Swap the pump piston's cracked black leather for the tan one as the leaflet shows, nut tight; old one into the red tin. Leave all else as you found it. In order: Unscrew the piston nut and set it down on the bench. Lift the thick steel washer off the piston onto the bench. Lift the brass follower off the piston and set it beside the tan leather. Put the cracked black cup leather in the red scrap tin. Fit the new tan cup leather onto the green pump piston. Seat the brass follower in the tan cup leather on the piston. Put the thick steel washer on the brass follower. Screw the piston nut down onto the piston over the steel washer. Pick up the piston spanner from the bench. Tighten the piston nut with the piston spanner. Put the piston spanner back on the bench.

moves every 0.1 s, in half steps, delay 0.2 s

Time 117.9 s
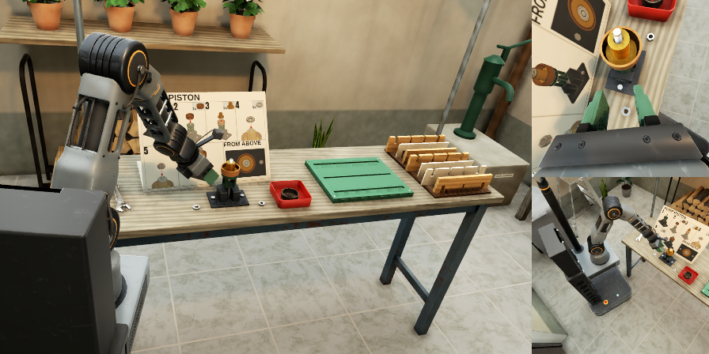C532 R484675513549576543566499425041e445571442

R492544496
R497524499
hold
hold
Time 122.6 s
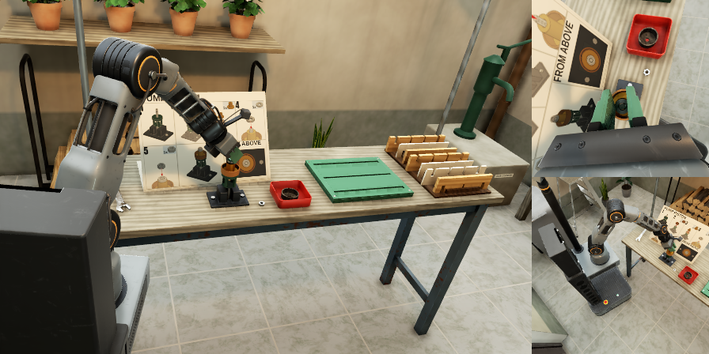C532 R503659526551576541563500422021e451572442

R500500500
hold
R500500500500500500512
hold
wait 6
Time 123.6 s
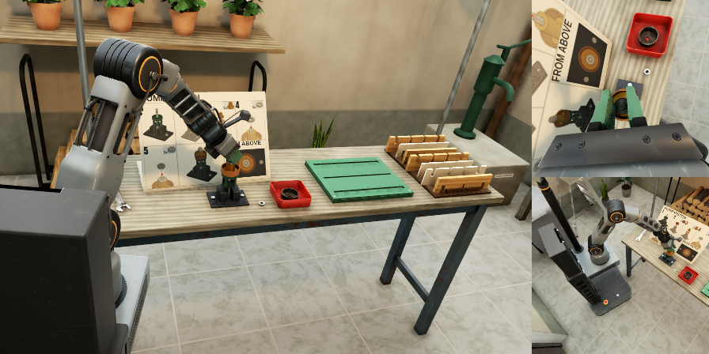C532 R503660526551576541563500422021e451572442

hold
hold
R500498500
R500490500
R503478501500502500503
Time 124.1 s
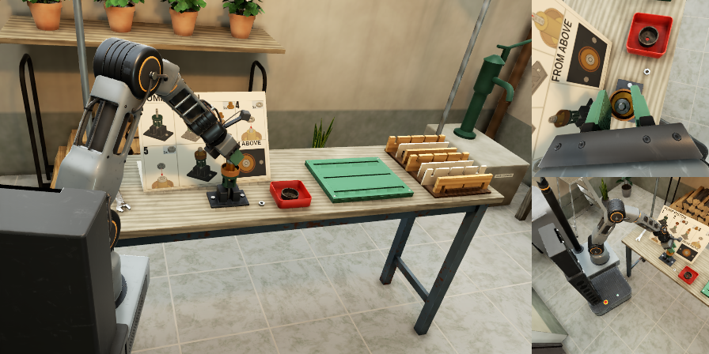C532 R503660526551576541563500422033e451572442

R513470498494506506500
R526472495489510512500
R542490494486512519500
R555512493484514523500
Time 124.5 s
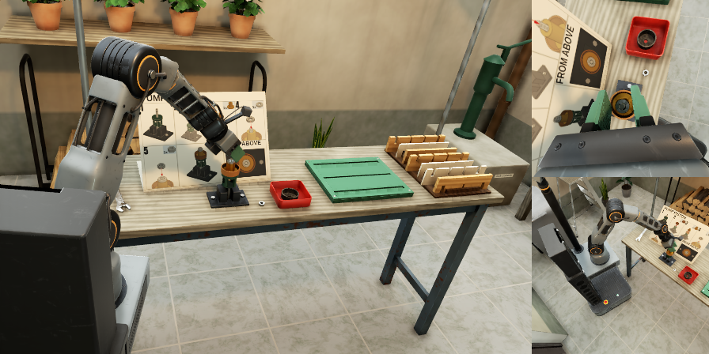C532 R504656526550577539561500421033e451571440

R561530494483516525500
R558542493483516525500
R549552491484516527500
R545558492486518526500
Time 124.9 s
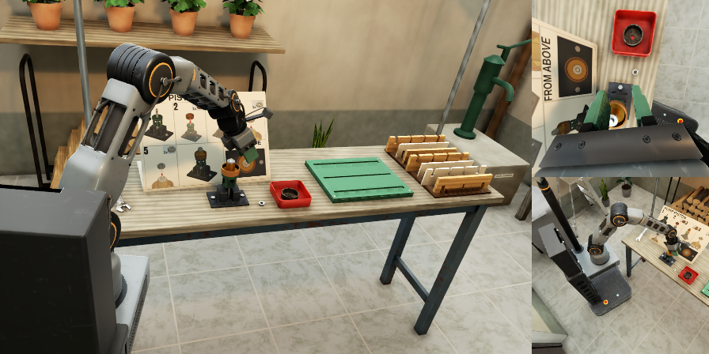C532 R516658524538590523552500415036e460578447

R536562493486518526500
R529566493486518526500
R520570494487516528500
R514568496489516527500
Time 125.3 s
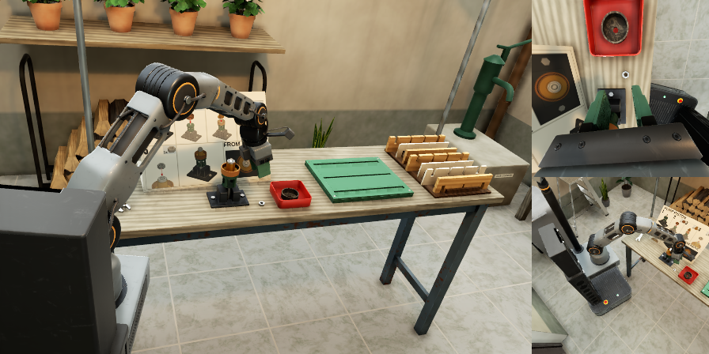C532 R524669522523597511542500409036e468587453

R506560498491514523500
R502548499495512518500
R499526498498506511500
R499508498
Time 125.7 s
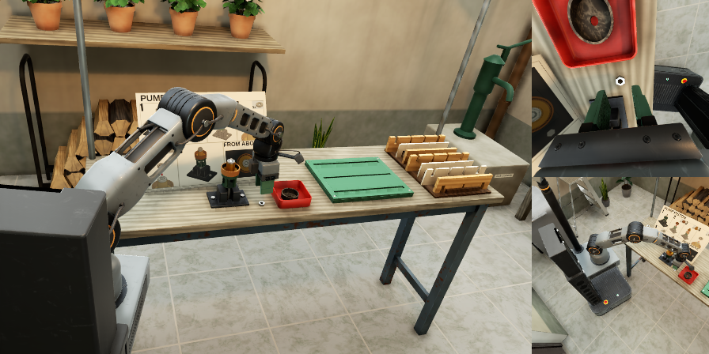C532 R527683521505600501531500405036e477600459

R500500500
hold
R500504500500500500494
R498524501
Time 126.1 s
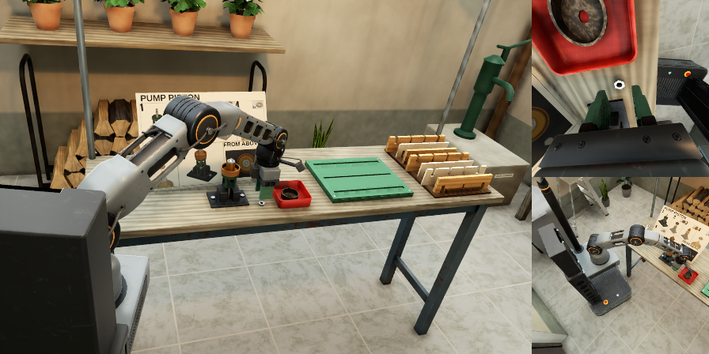C532 R527686521500600500529500404036e478604460

R498546501
R498550501
R498536501
R500518500
